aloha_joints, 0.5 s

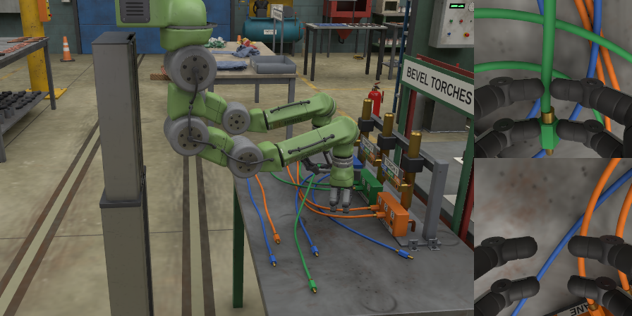R joints -11 -5 54 56 138 124 83, 536 -104 78, 8 4 -100, 43 90 7, 22, tips 19 -19 130, 18 19 131, -18 19 131, -18 -19 130. L joints 0 3 47 54 44 -131 18, 545 210 71, -1 6 -100, -87 49 4, 3, tips 19 4 130, 18 -14 130, -18 -17 130, -18 11 129. Torso joints 807. Base. Camera 53 -1364 738, 12 93 -36, 99 -12 1
[-0.007, 0.052, 0.817, 0.944, 0.775, -2.295, 0.321, 0.02, 0.019, 0.004, 0.130, 0.018, -0.014, 0.130, -0.018, -0.017, 0.130, -0.018, 0.011, 0.129, -0.189, -0.082, 0.943, 0.974, 2.409, 2.173, 1.457, 0.18, 0.019, -0.019, 0.130, 0.018, 0.019, 0.131, -0.018, 0.019, 0.131, -0.018, -0.019, 0.130, 0.807, 0.000, 0.000, 0.000]

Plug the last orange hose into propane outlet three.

[-0.195, 0.162, 0.711, 0.918, 0.735, -2.254, -0.055, 0.00, 0.019, -0.010, 0.119, 0.018, 0.009, 0.114, -0.018, 0.007, 0.115, -0.018, -0.010, 0.115, -0.257, -0.430, 1.020, 1.277, 2.278, 2.290, 1.967, 0.18, 0.019, -0.019, 0.130, 0.018, 0.020, 0.131, -0.018, 0.020, 0.130, -0.018, -0.019, 0.130, 0.809, 0.000, 0.000, 0.000]
